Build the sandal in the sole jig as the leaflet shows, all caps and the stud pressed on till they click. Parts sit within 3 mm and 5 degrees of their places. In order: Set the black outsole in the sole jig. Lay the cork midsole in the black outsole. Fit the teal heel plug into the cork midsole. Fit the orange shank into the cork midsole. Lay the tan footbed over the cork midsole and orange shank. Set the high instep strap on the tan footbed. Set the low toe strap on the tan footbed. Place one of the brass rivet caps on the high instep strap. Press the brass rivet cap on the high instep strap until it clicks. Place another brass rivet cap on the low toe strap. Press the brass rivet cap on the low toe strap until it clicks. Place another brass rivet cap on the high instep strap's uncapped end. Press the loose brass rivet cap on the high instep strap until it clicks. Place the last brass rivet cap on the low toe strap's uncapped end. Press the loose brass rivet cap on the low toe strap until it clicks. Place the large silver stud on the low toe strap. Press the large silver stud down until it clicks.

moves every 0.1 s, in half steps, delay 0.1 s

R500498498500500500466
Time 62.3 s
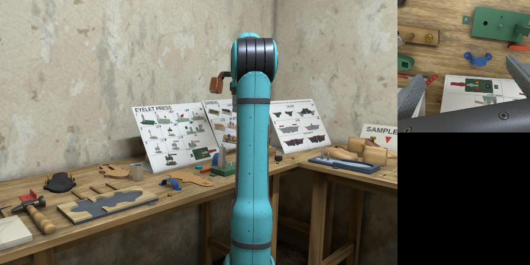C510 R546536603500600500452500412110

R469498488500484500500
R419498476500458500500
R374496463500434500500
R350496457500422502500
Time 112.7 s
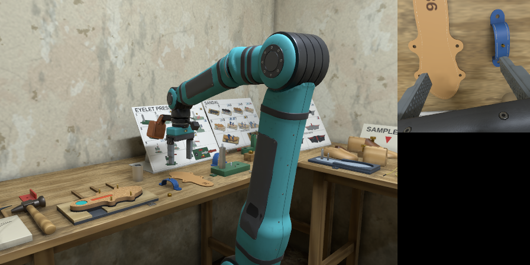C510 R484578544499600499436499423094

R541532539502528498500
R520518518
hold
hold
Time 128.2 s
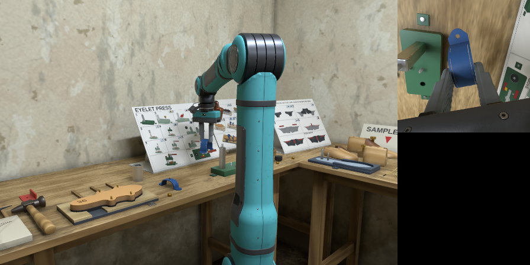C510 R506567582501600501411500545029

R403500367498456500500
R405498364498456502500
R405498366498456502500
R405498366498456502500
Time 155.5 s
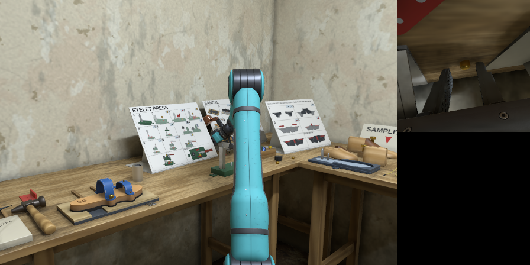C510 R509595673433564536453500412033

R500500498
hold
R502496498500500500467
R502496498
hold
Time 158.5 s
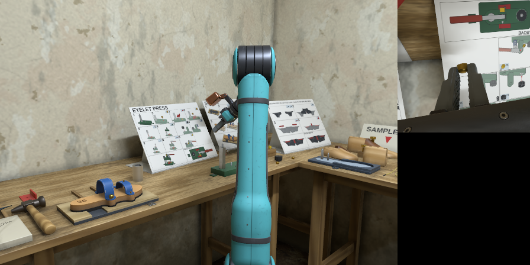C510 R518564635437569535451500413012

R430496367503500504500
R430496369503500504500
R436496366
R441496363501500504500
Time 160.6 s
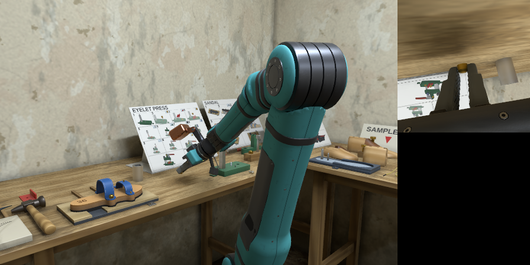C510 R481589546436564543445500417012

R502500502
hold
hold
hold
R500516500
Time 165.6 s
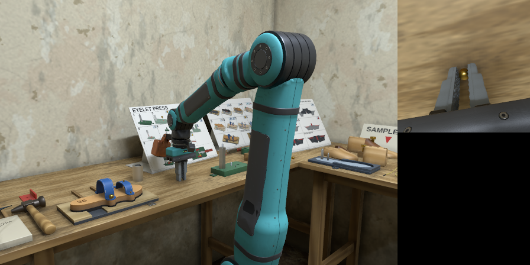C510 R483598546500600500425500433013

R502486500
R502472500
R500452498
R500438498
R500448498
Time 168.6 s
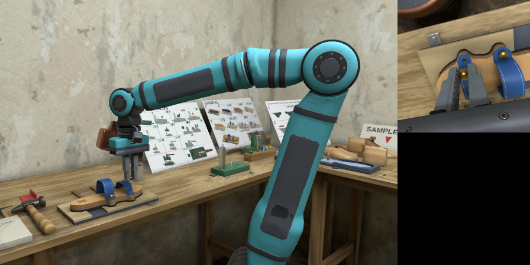C510 R447577485500600500424500435013

R500532500
R502542500
R502538498
R502528498
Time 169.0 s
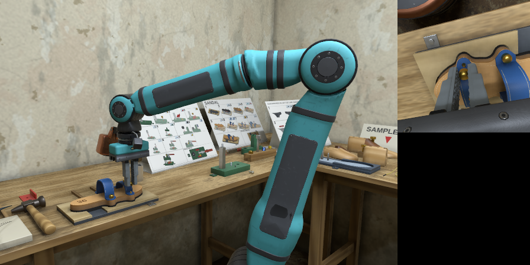C510 R447583486501600500424500435013

R502520498
R500516500
R502514500
R502510500
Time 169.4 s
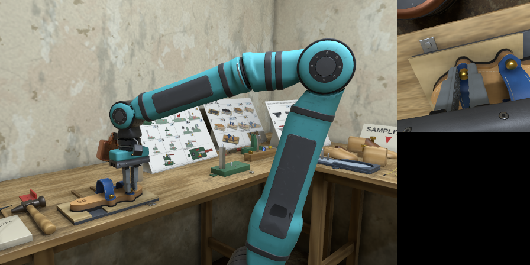C510 R447587485500600500424500435013

R502508500
hold
hold
R502502500500500500510
R502502500500500500508
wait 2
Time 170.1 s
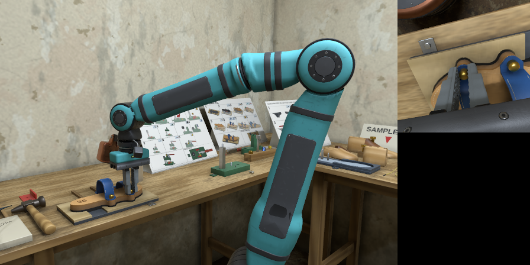C510 R447588486500600500424500435013

hold
hold
R502494498
R500482498
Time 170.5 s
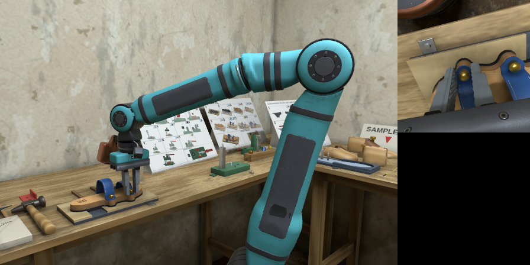C510 R447588486500600500424500435021

R500470498
R502472500
R502484500500500500479
R502500500
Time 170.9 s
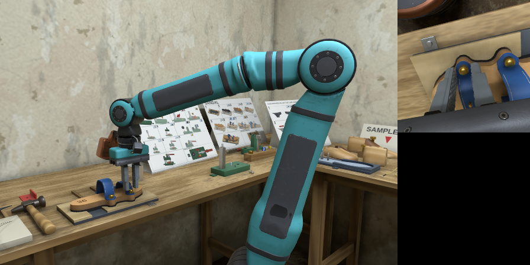C510 R447584485500600500424500435021

R500508500
R502516500
R502522498
R502528498
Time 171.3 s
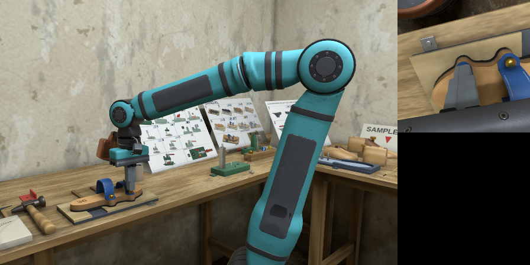C510 R447585486500600500424500435000

R502534498
R504534497
hold
hold
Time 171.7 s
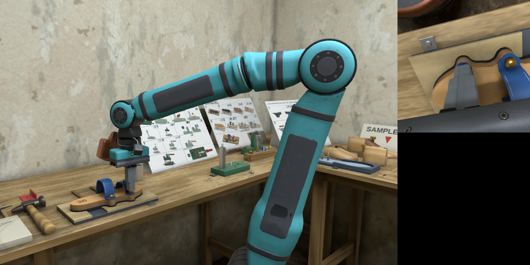C510 R447586486499600501424500435000

R502514498
R504492499
R516464509
R533440524498500500532
R566444552
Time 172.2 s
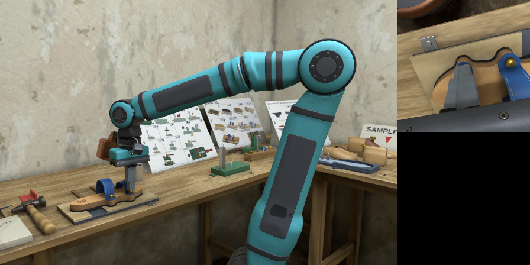C510 R447585486500600500424500435000

R593468575500500500500
R608490588
R610498588
R608498586
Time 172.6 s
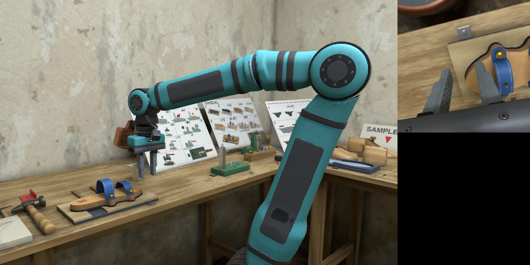C510 R460578497500600499424499435032

R608500586
R608498588
R608498588
R608498588
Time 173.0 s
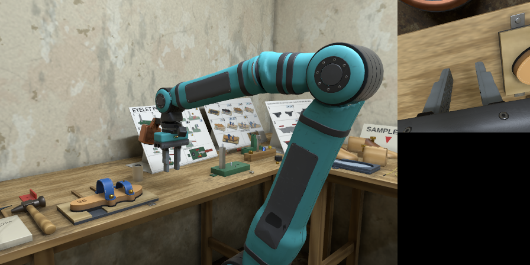C510 R478578512499600499424499435032

R608500588
R608500590
R613500593
R616498597
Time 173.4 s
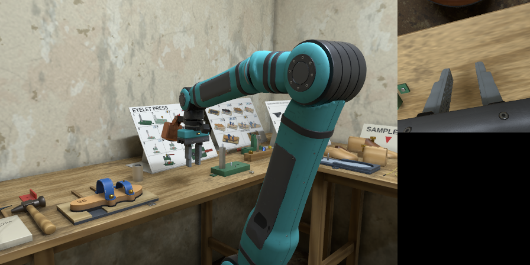C510 R497578528499600499424499435032

R621498600
R625498601
R628500604502496498500
R630500606502488498500
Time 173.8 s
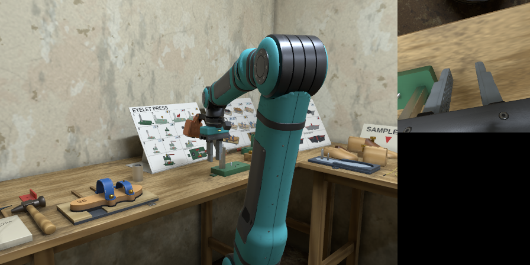C510 R516578544499600499424499435032

R630500606502474498500
R630498604502460498500
R628498604502450498500
R628498604502444498500
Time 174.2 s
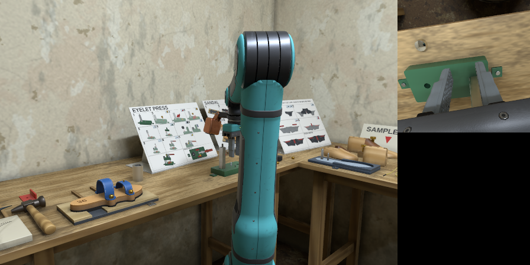C510 R541578565499600500436499423032

R628500606502444498500
R630500606500442498500
R630500604500442498500
R630498604500442498500
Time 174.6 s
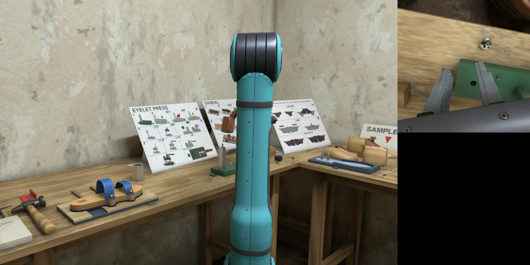C510 R560578581499600500461500408032

R627498602502444498500
R628498604502444498500
R626498605502444500500
R626498605500442500500
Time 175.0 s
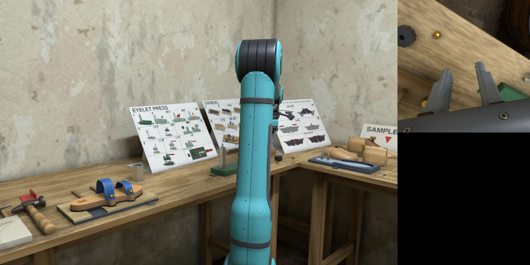C510 R582578600500600500494500400032

R625500603500442500500
R627502602502444498500
R620508596502446498500
R600522579502454498500
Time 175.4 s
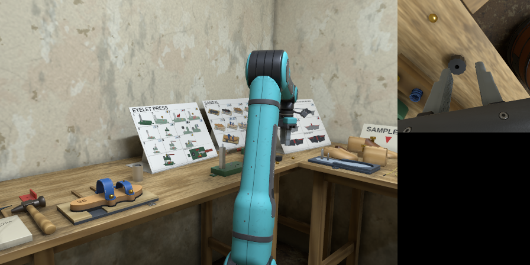C510 R604578618499600499529500404032

R571532557502462498500
R539528531502478498500
R517514513
R504502501500498500500
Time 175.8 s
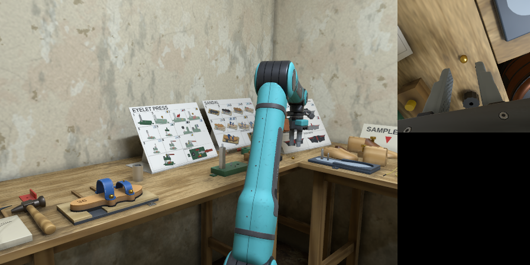C510 R618583630500600500551500414032

hold
hold
R493522493
R483546489
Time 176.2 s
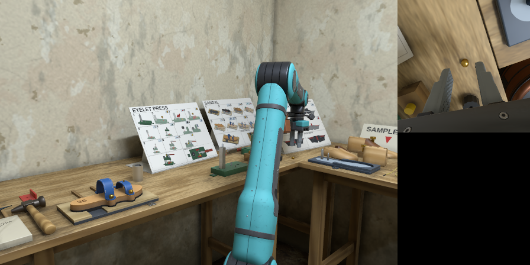C510 R619583631500600500552500415032

R483564489
R490562492
R497550496
R500536498
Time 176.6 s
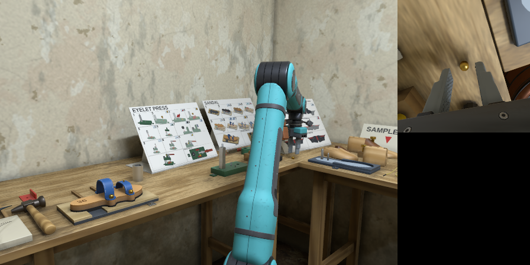C510 R616593629500600500552500415032

R500518498
hold
hold
R502498498502500500468
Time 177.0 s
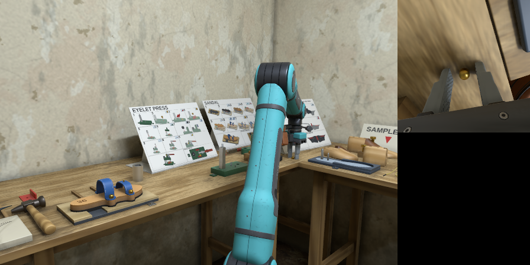C510 R616598630500600500552500415032

hold
hold
hold
R500494498
